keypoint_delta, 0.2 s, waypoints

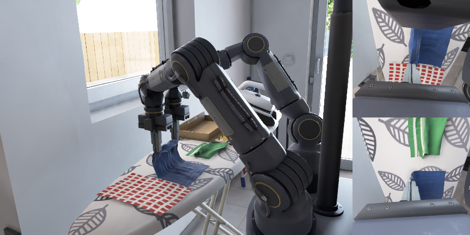R -23 374 1107, -1 100 1, 87 1 -49, 2. L -86 376 994, 0 100 0, 87 0 -49, 1. Base. Camera 1399, -1 26 96, 100 5 0

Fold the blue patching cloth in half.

R507503494504500498496500503 L506501496495500502503500498 B500500500
